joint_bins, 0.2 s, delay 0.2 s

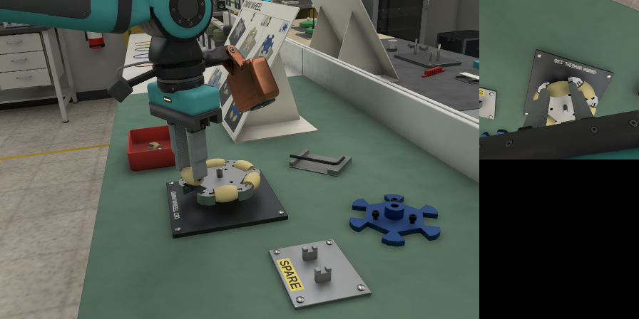R joints -3 2 101 0 77 -7, 669 33 932, 0 0 -100, -18 98 0, 32. Camera 441 -515 1194, 45 80 -40, 85 -52 -6

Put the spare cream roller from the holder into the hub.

128 128 130 128 126 128 59
